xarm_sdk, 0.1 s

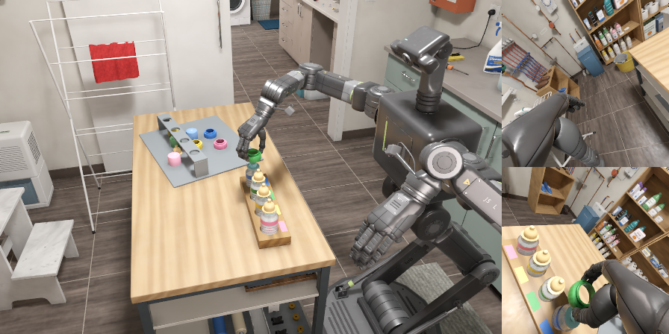R 475 -235 189, 0 -1 -100, 90 43 0, 50, tips 15 14 124, 23 78 126, 6 79 125, -10 43 56, -22 42 51. L 349 396 317, 0 0 -100, -97 -25 0, 96, tips 15 12 123, 21 -106 124, 4 -106 125, -13 -107 122, -28 -104 102. Base. Camera 738 960 950, -17 -81 -55, -98 22 -2
right.set_servo_cartesian([475.3, -234.6, 189.2, 179.9, 0.5, 115.8])
right.set_gripper_position(445)
right.move_thumb(15.3, 13.7, 124.4)
right.move_index(23.5, 78.5, 125.5)
right.move_middle(6.1, 79.5, 125.3)
right.move_ring(-9.8, 42.7, 55.6)
right.move_little(-21.7, 41.8, 50.8)
left.set_servo_cartesian([349.2, 396.3, 316.9, -179.9, 0.0, -75.8])
left.set_gripper_position(850)
left.move_thumb(15.1, 12.0, 123.1)
left.move_index(21.1, -105.7, 124.2)
left.move_middle(4.0, -106.2, 125.3)
left.move_ring(-12.5, -106.9, 121.5)
left.move_little(-28.1, -104.4, 102.2)
base.move(0.0, 0.0, 0.0)

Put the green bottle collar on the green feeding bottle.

right.set_servo_cartesian([470.6, -193.4, 191.7, 180.2, 0.1, 124.8])
right.set_gripper_position(313)
right.move_thumb(18.0, 46.0, 116.5)
right.move_index(21.8, 61.6, 122.5)
right.move_middle(5.9, 61.7, 120.4)
right.move_ring(-9.9, 43.3, 55.4)
right.move_little(-21.3, 41.8, 50.7)
left.set_servo_cartesian([349.5, 397.2, 316.7, -179.9, -0.1, -75.8])
base.move(0.0, -0.1, 0.0)
